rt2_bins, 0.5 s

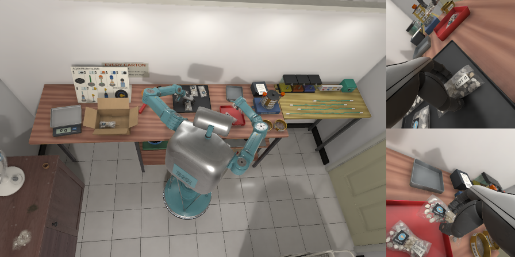R 616 9 130, 0 0 -100, 100 -2 0, 25, tips 15 24 124, 21 63 125, 4 65 125. L 444 384 19, 0 0 -100, -68 73 0, 46, tips 15 -15 124, 21 -77 126, 4 -76 125. Base. Camera -603 -212 1734, 45 22 -87, 58 -81 10

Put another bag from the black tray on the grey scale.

0 128 128 128 128 128 128 228 128 128 128 128 128 128 128 128 128 128 128 128 128 128 128 200 129 125 128 128 134 127 128 132 128 128 128 128
